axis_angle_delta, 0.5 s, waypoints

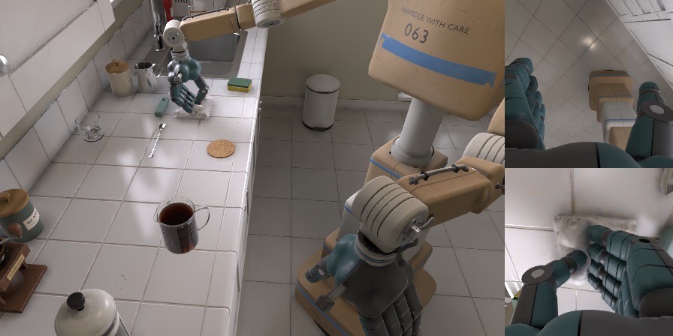R 380 -724 52, -9 7 -99, 72 -68 -12, 1, tips 0 -18 180, 43 9 183, 14 9 183, -14 9 183, -43 9 183. L 653 241 181, 0 0 -100, 0 -100 0, 156, tips 0 97 180, 43 -93 183, 14 -93 183, -14 -93 183, -43 -93 183. Camera 999 372 817, -48 -57 -67, -76 65 0

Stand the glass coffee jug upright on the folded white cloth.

right position: 1.1 -0.9 1.0; rotation: -0.69 -0.72 0.06 2.3; gripper: 4.7; thumb: 0.0 -2.0 0.0; index: 0.0 2.5 0.0; middle: 0.0 2.5 0.0; ring: 0.0 2.5 0.0; little: 0.0 2.5 0.0
left position: 0.0 0.0 0.0
